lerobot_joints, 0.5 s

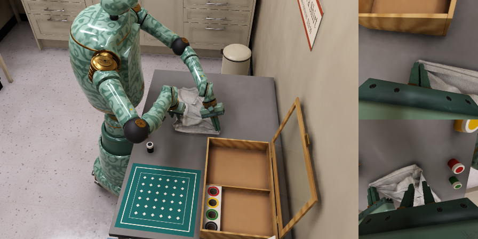R joints 76 57 -97 133 84 -71 20, 337 -147 106, 8 33 -94, -98 20 -1, 21. L joints 67 -6 -89 55 68 -57 -9, 547 -138 31, 34 -37 -86, -93 -1 -37, 2. Torso joints 352. Base. Camera 498 -1273 1261, -9 69 -72, 99 11 -1
{"right_j1.pos": 76.3, "right_j2.pos": 56.9, "right_j3.pos": -97.4, "right_j4.pos": 133.1, "right_j5.pos": 83.9, "right_j6.pos": -70.9, "right_j7.pos": 20.4, "right_grip.pos": 20, "left_j1.pos": 67.5, "left_j2.pos": -6.3, "left_j3.pos": -88.7, "left_j4.pos": 55.0, "left_j5.pos": 67.6, "left_j6.pos": -56.8, "left_j7.pos": -9.4, "left_grip.pos": 2, "t1.pos": 352.2, "forward.pos": 0.0, "left.pos": 0.0, "turn_left.pos": 0.0}

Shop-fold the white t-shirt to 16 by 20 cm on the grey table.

{"right_j1.pos": 77.6, "right_j2.pos": 43.6, "right_j3.pos": -101.7, "right_j4.pos": 125.1, "right_j5.pos": 89.2, "right_j6.pos": -82.6, "right_j7.pos": 47.0, "right_grip.pos": 20, "left_j1.pos": 67.4, "left_j2.pos": -6.3, "left_j3.pos": -88.7, "left_j4.pos": 55.0, "left_j5.pos": 67.5, "left_j6.pos": -56.8, "left_j7.pos": -9.4, "left_grip.pos": 1, "t1.pos": 352.2, "forward.pos": 0.0, "left.pos": 0.0, "turn_left.pos": 0.0}
